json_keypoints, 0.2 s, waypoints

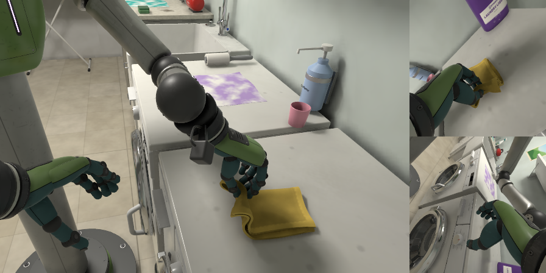R 522 -15 954, 27 38 -89, -70 71 9, 73, tips 15 3 124, 21 91 125, 4 90 125, -13 91 122, -27 93 108. L 629 225 917, 3 4 -100, -61 -79 -5, 5, tips 16 -39 123, 21 -59 125, 4 -59 125, -12 -55 121, -27 -57 110. Camera 829 -104 1300, -56 60 -57, 71 70 5
{"right": {"points": [489.5, -59.8, 1060.1, 554.3, -47.3, 949.6, 489.1, 18.2, 957.7], "thumb": [14.8, 2.8, 124.1], "index": [21.3, 90.7, 125.3], "middle": [3.7, 90.4, 125.1], "ring": [-12.7, 90.8, 122.0], "little": [-27.3, 92.5, 108.0]}, "left": {"points": [625.4, 220.3, 1037.0, 621.0, 214.7, 916.6, 636.4, 234.6, 917.7], "thumb": [15.8, -38.8, 122.9], "index": [20.6, -59.4, 125.3], "middle": [3.7, -58.6, 124.8], "ring": [-12.5, -54.8, 121.2], "little": [-27.4, -56.6, 109.5]}}

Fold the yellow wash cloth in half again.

{"right": {"points": [489.6, -59.8, 1060.0, 554.6, -47.4, 949.6, 489.0, 18.4, 957.7], "thumb": [15.0, 2.4, 124.1], "index": [21.2, 90.5, 125.3], "middle": [3.7, 90.6, 125.1], "ring": [-12.7, 91.0, 122.0], "little": [-27.2, 92.7, 108.2]}, "left": {"points": [638.9, 236.6, 1046.1, 633.4, 229.7, 926.1, 645.6, 245.5, 926.2], "thumb": [17.0, -50.1, 118.8], "index": [20.1, -52.0, 123.0], "middle": [3.8, -55.2, 123.6], "ring": [-12.5, -53.8, 121.2], "little": [-27.3, -56.3, 109.5]}}
